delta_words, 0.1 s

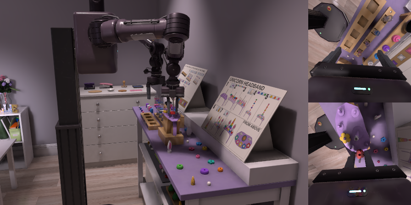R 90 341 1267, 0 100 0, 99 0 -10, 27. L 11 332 1590, 0 100 0, 74 0 67, 110. Base. Camera 514, 0 23 97, 100 1 0

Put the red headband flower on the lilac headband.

R down 9 tipaway 0 close 27 L right 0 tipaway 0 B500500500
